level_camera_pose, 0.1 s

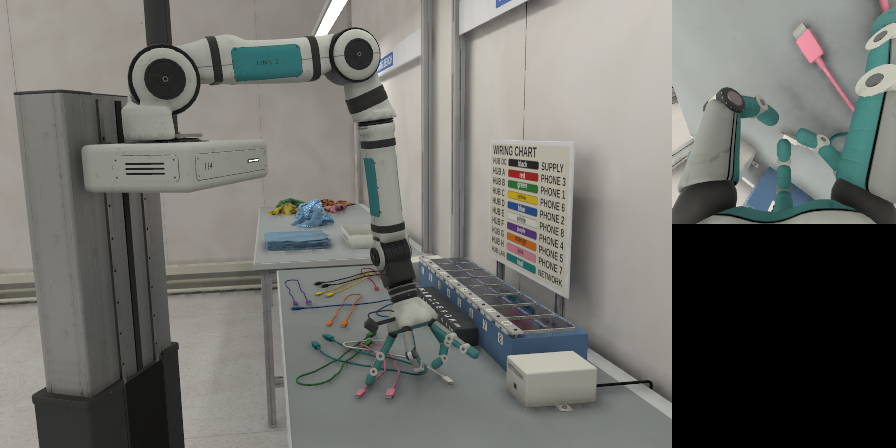R 172 481 1089, 25 90 -36, 43 23 88, 30, tips 0 -23 132, 112 -37 129, 14 18 133, -14 19 132, -112 -37 130. Base. Camera 1366, 0 16 99, 100 3 0
R543620522525590464543523588030t500500500i500500500m500500500r500500500l500500500 B500500500

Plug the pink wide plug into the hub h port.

R541615522523591464542523588030i501500499l499500499
